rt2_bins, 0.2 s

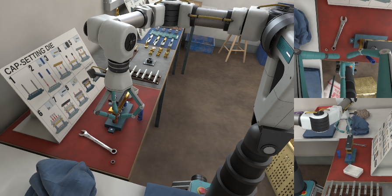R 496 94 106, 1 1 -100, -44 -90 -1, 23, tips 0 -18 167, 16 9 167, -16 9 167. Base. Camera 313 575 597, 15 -79 -60, -96 -25 9

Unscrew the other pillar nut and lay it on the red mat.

0 133 99 141 127 129 52 221 128 128 128 128 128 128 128 128 128 128 128 128
